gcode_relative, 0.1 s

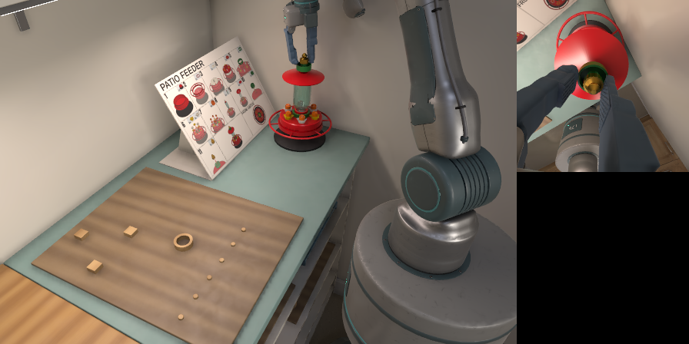R 468 -378 270, -9 -6 -99, -75 -65 11, 34. Base. Camera 64 645 694, 39 -69 -61, -88 -48 -1

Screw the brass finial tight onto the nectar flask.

G4 P0
